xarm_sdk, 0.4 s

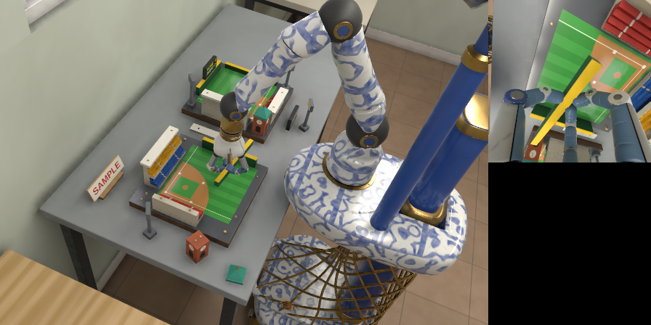R 391 138 932, 0 -2 -100, 99 -11 1, 13, tips 0 -18 132, 9 8 130, -10 8 131. Base. Camera 129 961 1934, 17 -65 -74, -92 -37 12
arm.set_servo_cartesian([390.9, 138.5, 931.9, 179.7, 1.2, 83.9])
arm.set_gripper_position(78)
arm.move_thumb(0.0, -17.8, 131.8)
arm.move_index(9.4, 8.3, 130.2)
arm.move_middle(-10.2, 8.2, 130.9)
base.move(0.0, 0.0, 0.0)

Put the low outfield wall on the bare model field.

arm.set_servo_cartesian([325.6, 178.0, 886.7, 179.1, 2.6, 89.0])
arm.set_gripper_position(2)
arm.move_thumb(0.0, -12.5, 129.2)
arm.move_index(8.3, 4.3, 128.9)
arm.move_middle(-7.7, 4.1, 128.0)
base.move(-0.2, -0.2, 0.0)
